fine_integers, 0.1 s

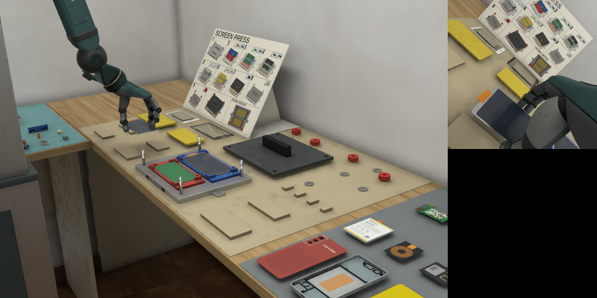R 81 -469 88, 0 -2 -100, 1 -100 2, 59, tips 15 7 124, 21 81 126, 4 81 125. Base. Camera -1282 76 568, 80 -48 -36, -53 -85 -3
8081,-46928,8821,31232,189,2,5861,1507,743,12443,2131,8092,12566,431,8114,12549,0,0,0

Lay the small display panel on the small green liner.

7680,-46233,8813,31234,2,25,4383,1517,1293,12447,2122,7840,12547,431,7967,12479,24,0,-2
